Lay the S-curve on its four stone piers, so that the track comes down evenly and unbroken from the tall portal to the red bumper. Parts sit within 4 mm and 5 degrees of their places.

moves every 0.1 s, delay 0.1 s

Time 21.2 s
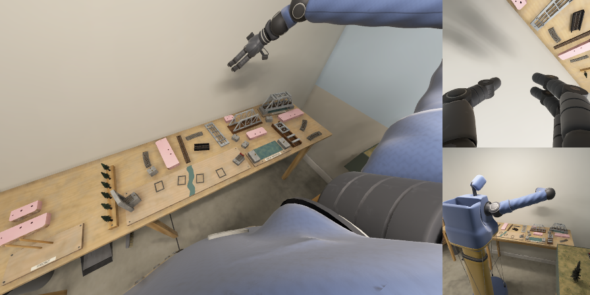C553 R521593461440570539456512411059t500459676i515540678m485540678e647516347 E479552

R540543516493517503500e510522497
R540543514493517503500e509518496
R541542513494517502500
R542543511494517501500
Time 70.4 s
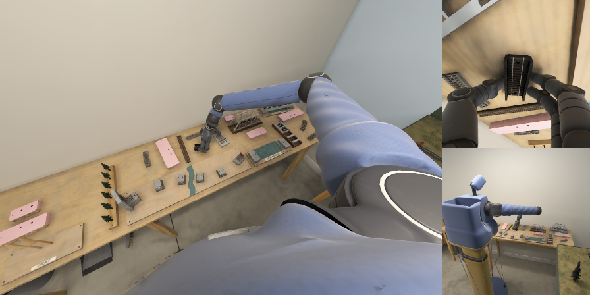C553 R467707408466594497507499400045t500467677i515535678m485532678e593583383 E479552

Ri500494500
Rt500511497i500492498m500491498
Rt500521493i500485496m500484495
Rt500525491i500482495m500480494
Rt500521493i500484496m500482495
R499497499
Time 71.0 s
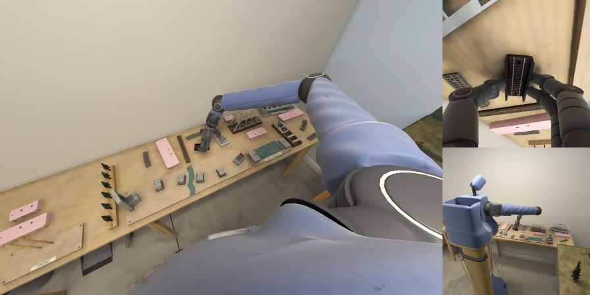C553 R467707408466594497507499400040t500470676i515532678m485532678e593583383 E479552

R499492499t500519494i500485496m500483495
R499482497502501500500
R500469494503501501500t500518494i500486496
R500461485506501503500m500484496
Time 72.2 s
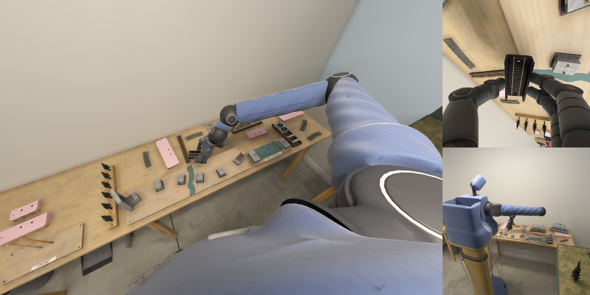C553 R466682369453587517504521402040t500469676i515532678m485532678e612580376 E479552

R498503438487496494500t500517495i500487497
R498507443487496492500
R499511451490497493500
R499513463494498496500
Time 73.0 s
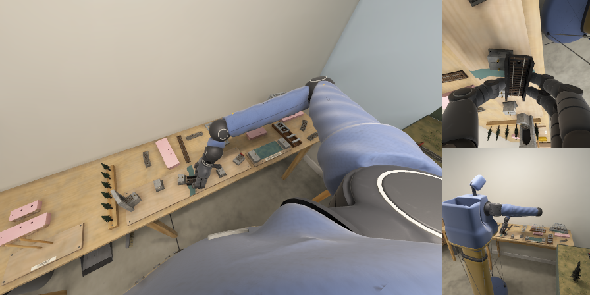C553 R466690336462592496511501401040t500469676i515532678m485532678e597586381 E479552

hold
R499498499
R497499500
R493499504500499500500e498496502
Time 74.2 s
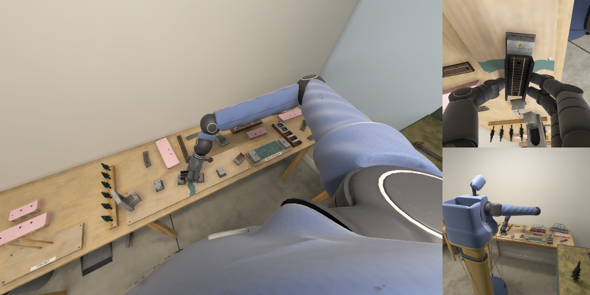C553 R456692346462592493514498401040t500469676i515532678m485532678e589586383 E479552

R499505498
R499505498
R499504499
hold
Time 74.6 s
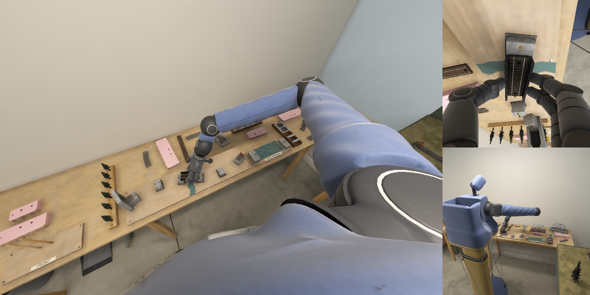C553 R455695346462592493514498401040t500469676i515532678m485532678e589588383 E479552

hold
Rt500515496m500486497
Rt500505501i500497501m500495500
Rt500482507i500516505m500515505
Rt500455505i500536505m500536505
Rt500444499i500550500m500551500
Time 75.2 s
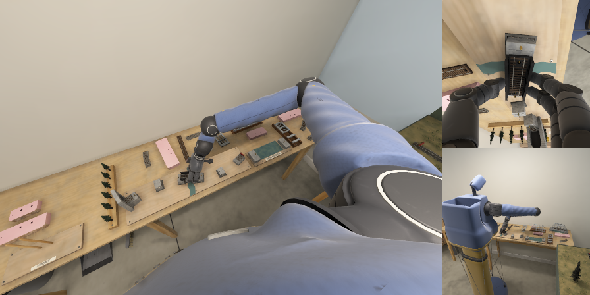C553 R455695346462592493513498401046t500467679i515535680m485534680e589588383 E479552

Rt500460495i500541496m500538497
Rt500481495i500525494m500523495
Rt500491497i500511496m500512496
hold
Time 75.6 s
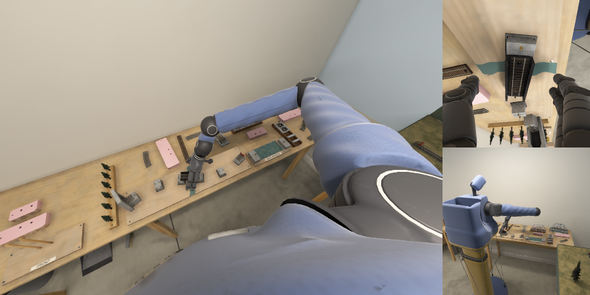C553 R455695346462592493514498401149t500413679i515586680m485583681e589588383 E479552

R500498498t500501499i500497500m500499499
R500493498t500511500i500488500m500489500
R499487499m500489500e503490502
R499476501t500510499i500490499m500490499e503484503
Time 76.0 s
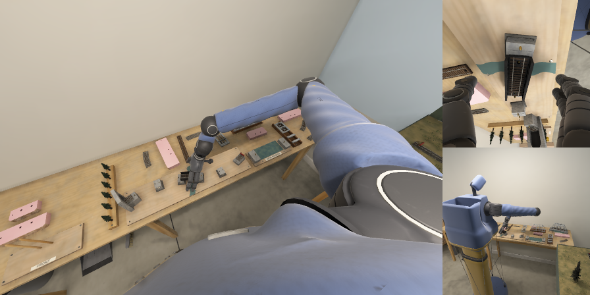C553 R455694346462592493514498401148t500413678i515584679m485584679e589588383 E479552

R499468504t500508499i500490499m500490499e504478504
R498466517501499500500t500506499i500489499m500489499
R497470531504499500500t500506500i500488500m500488500
R497479544510499502500t500507500i500487500m500487500
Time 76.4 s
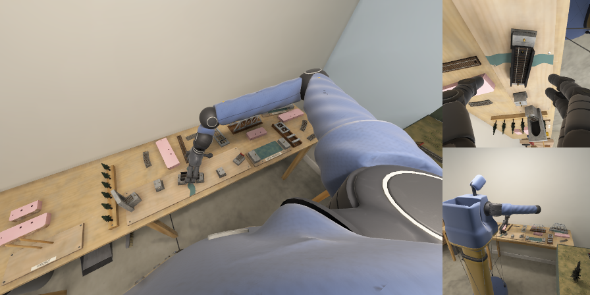C553 R455683350461592494514499401122t500425677i515570678m485570678e590579385 E479552

R496488553516499505500t500508500i500487501m500487501e519492496
R497495557519498507500t500508500i500487500m500488500e526501492
R497498557520497508500t500509500i500488500m500488500e527507489
R497499559517497505500t500509500i500488495m500488495e521505492
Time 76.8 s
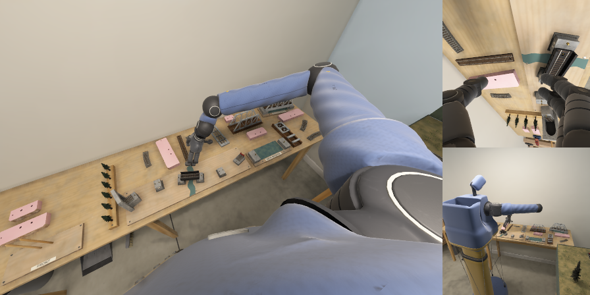C553 R454677372456589510516519403098t500434677i515555678m485555678e596575383 E479552

R497499561513496501500t500509500i500488489m500488489e509500497
R495500564509495498500t500510500i500487483m500487483e497494502
R494502563506495494500t500510500i500489487m500489487
R494504560500495487500t500511494i500497493m500497493
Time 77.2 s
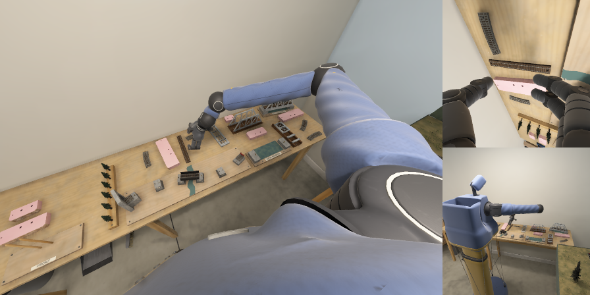C553 R452677399452585523522537410071t500445677i515538667m485538668e598574383 E479552

R493506554494495481500t500512488i500497498m500497498
R493507545491496479500t500512484i500498499m500498499e432487517
R494509538491496479500t500512488i500499500m500499500
R496514532491497480500t500507499i500496499m500496499
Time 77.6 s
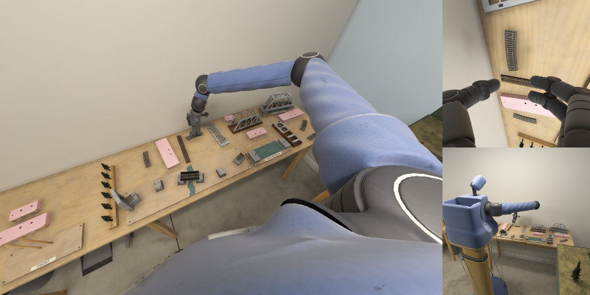C553 R450681422471595514536525410049t500461666i515532660m485532660e578568389 E479552

R496520528492498481500t500496504i500499500m500499500
R497525521494498484500t500499498
R498523511497498490500t500501495
R499518503t500504495
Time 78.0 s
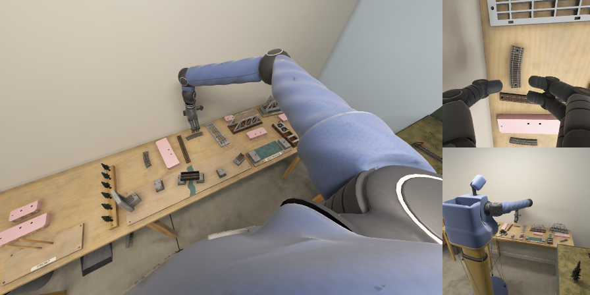C553 R450689435496600501544503410044t500463663i515530660m485530660e548567391 E479552

R501509498501500498500t500504498i500496499m500496499
Rt500502500i500501500m500501500
Ri500501500m500501500
hold
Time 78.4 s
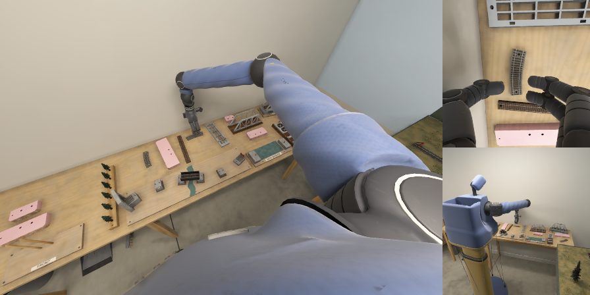C553 R450694436499600500545500411038t500468659i515529660m485529660e542569391 E479552

hold
R499506499
R499513499
R499524498
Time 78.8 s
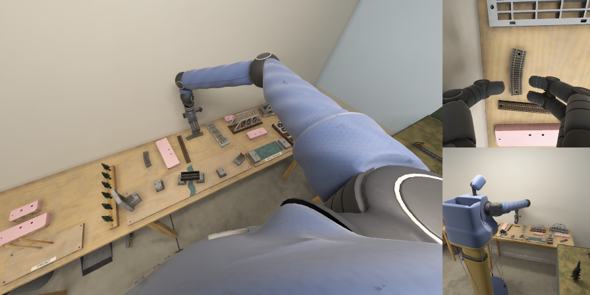C553 R450695436500600500545500411040t500468659i515531660m485531660e542570391 E479552

R499530499
R499531498
R499524499
R500517498
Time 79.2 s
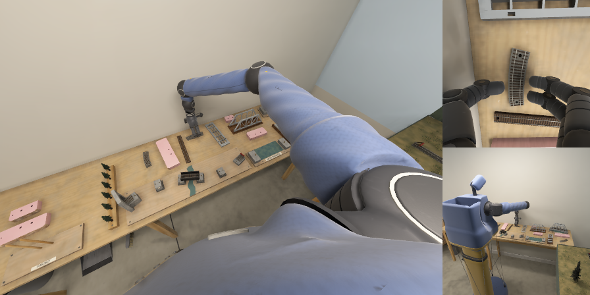C553 R450707436500600500545500411040t500468659i515531660m485531660e539577389 E479552

R500509499
R500503498
hold
hold
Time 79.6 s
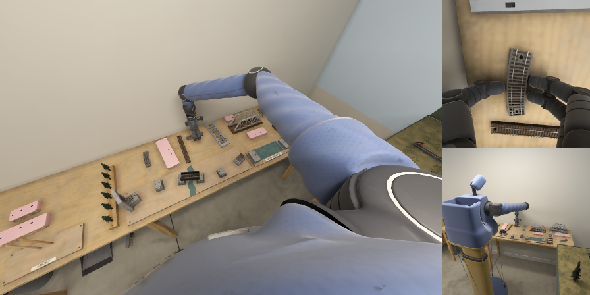C553 R450713436500600500545500411040t500468659i515531660m485531660e538580388 E479552

hold
Rt500505499i500495500m500495500
hold
Rt500505500m500495500
Ri500495500m500495500
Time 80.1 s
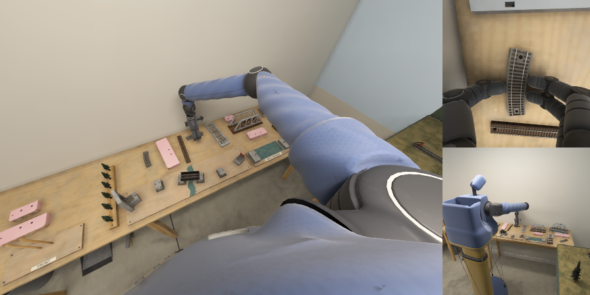C553 R450713436500600500545500411033t500472658i515527660m485527660e538580389 E479552

Rt500497500i500499500m500500501
Rt500500499i500498499m500498499
hold
Rt500503499i500497499m500497499
hold
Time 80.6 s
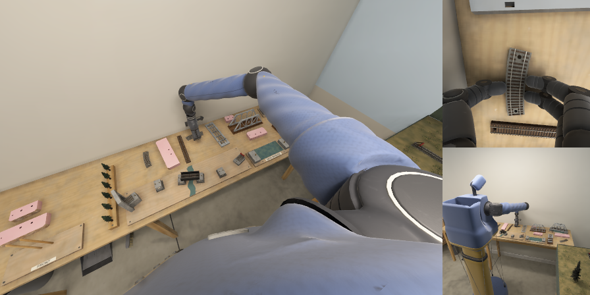C553 R450713436500600500545500411030t500472658i515525659m485525660e538580389 E479552

R499497498
R500496498
R500495499t500503499
R500494499t500504499i500498500m500497499
R499492499i500497499
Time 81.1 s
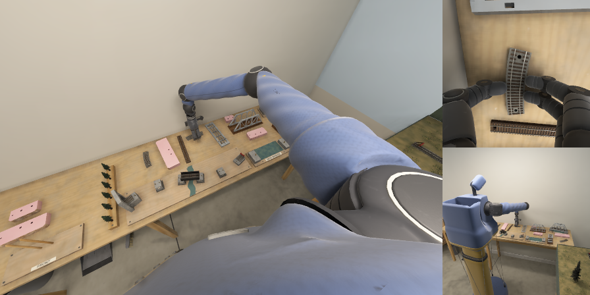C553 R450712436500600500545500411029t500472658i515524659m485524660e538580389 E479552

R499484497t500505498i500496499m500496499
R499470495501500502500t500506498i500495499m500495499
R496461489504499507500e531479506
R492458480508499513500t500507497i500494498m500494498e550484505
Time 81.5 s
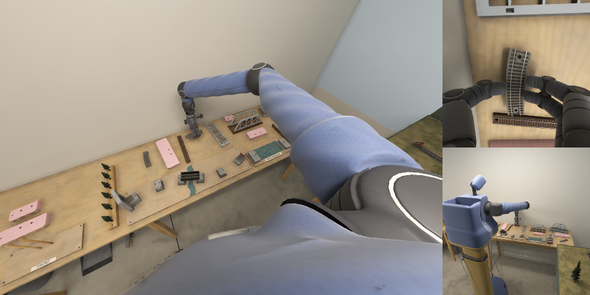C553 R450706435499600501545501411028t500473659i515524660m485524660e542576389 E479552

R489461471511498517500i500493497e561492501
R485467464512498521500t500508496m500493497
R481475459512498523500
R479482455511497524500t500509496i500492497m500492497
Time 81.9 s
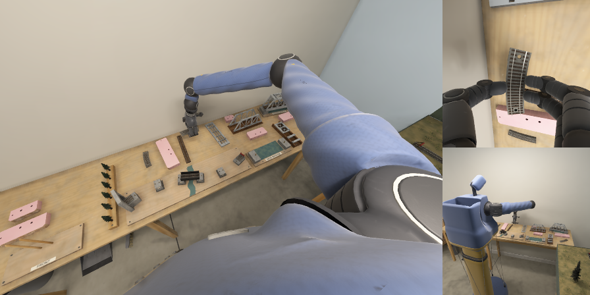C553 R444689425476596516544525414028t500473659i515524660m485524661e566571390 E479552

R476485452509497523500
R474489447506497519500
R471491444503496514500e514524492
R469495443499495509500e496517497
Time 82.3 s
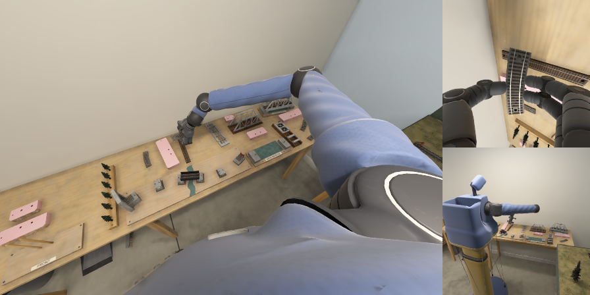C553 R433682406448581527536549420028t500473659i515523660m485523661e584580386 E479552

R468497442496495504500e481512501
R469499442495495500500e472508504
R469500443494495496500e457503506
R470500447492496489500e438493509
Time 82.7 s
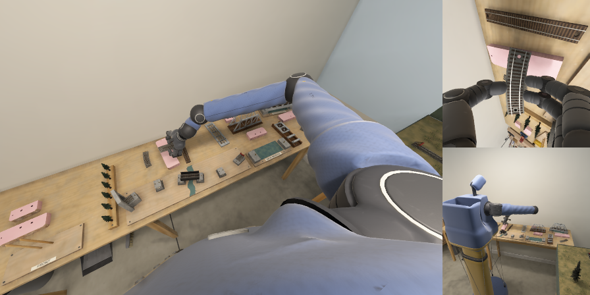C553 R420681381441578520537548421028t500473659i515523660m485523661e576585386 E479552

R471500451491496483500t500510495e425491508
R474500457492497480500e419488504
R477501462493498479500
R478501464494498479500
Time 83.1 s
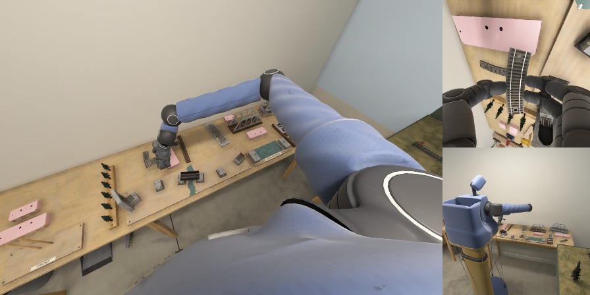C553 R409682360457590507550530419028t500473659i515523660m485523661e547582389 E479552

R478503464495498479500
R478505463496498480500e416485482
R477509461498499483500e418471479
R479513463499499487500e428474477
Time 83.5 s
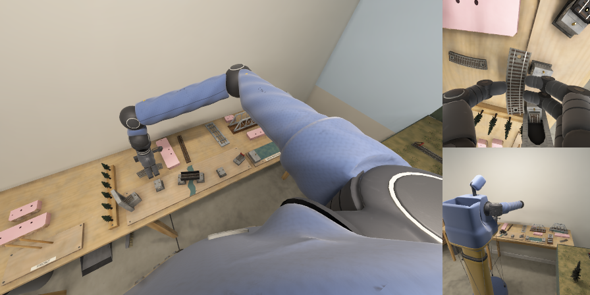C553 R401684345484599499558508419028t500473659i515523660m485523661e513576385 E479552

R486515476500499492500e457492483
R494514489e482506491
R500509497e495506497
hold
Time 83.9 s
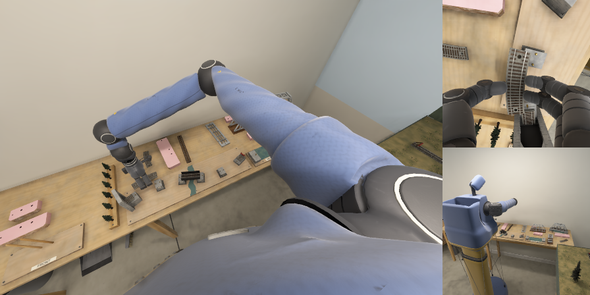C553 R396691335497600498559500419028t500473659i515523660m485523661e494571379 E479552

hold
hold
R499500494
R500501489499500500500
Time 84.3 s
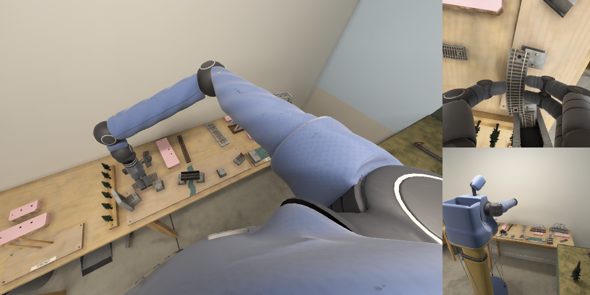C553 R396691334496600498559500419028t500473659i515523660m485523661e493571378 E479552

R502502483
R503503480
R502503483
R501504488499500500500
